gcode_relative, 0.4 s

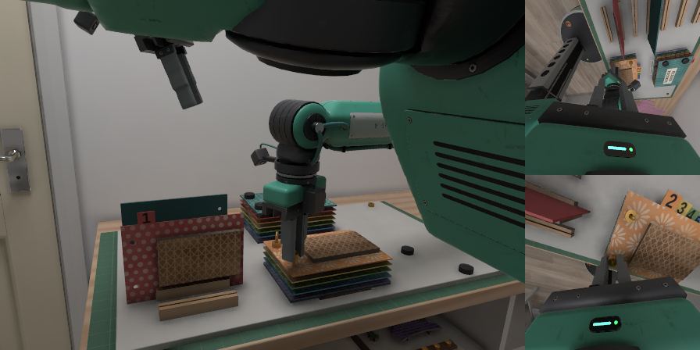R 396 111 932, -1 0 -100, 50 -86 -1, 16. L 437 265 1176, -15 -34 -93, 92 -40 0, 28. Base. Camera -116 355 1211, 91 -33 -26, -34 -94 2

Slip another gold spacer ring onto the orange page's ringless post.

T1 G91 G1 X-0.2 Y-0.8 Z-6.5 A0.0 B0.0 C0.0 S11.9
